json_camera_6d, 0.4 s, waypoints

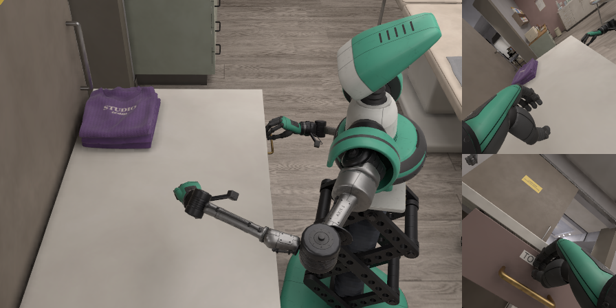R 160 -76 2185, -85 43 31, -53 -61 -59, 5, tips 15 37 125, 21 57 126, 4 57 125, -12 56 122, -28 59 109. L -111 158 1564, -7 59 81, 26 79 -55, 47, tips 15 -16 124, 21 -77 125, 4 -78 125, -13 -78 122, -28 -80 109. Base. Camera 2139, 1 -74 -67
{"right": {"position": [0.160, -0.076, 2.185], "rotation": [0.072, 0.664, -0.744, -0.527, -0.608, -0.593], "gripper": 0.005, "thumb": [0.015, 0.037, 0.125], "index": [0.021, 0.057, 0.126], "middle": [0.004, 0.057, 0.125], "ring": [-0.012, 0.056, 0.122], "little": [-0.028, 0.059, 0.109]}, "left": {"position": [-0.111, 0.158, 1.564], "rotation": [0.964, -0.172, 0.204, 0.259, 0.791, -0.554], "gripper": 0.047, "thumb": [0.015, -0.016, 0.124], "index": [0.021, -0.077, 0.125], "middle": [0.004, -0.078, 0.125], "ring": [-0.013, -0.078, 0.122], "little": [-0.028, -0.080, 0.109]}, "base": [0.000, 0.000, 0.000]}

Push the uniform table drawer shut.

{"right": {"position": [0.162, -0.077, 2.185], "rotation": [0.076, 0.663, -0.745, -0.531, -0.605, -0.593], "gripper": 0.017, "thumb": [0.015, 0.031, 0.125], "index": [0.021, 0.062, 0.126], "middle": [0.004, 0.072, 0.128], "ring": [-0.012, 0.063, 0.122], "little": [-0.028, 0.064, 0.109]}, "left": {"position": [-0.111, 0.158, 1.564], "rotation": [0.964, -0.172, 0.204, 0.259, 0.791, -0.554], "gripper": 0.047, "thumb": [0.015, -0.016, 0.124], "index": [0.021, -0.078, 0.125], "middle": [0.004, -0.078, 0.125], "ring": [-0.013, -0.078, 0.121], "little": [-0.028, -0.081, 0.110]}, "base": [0.000, 0.000, 0.000]}
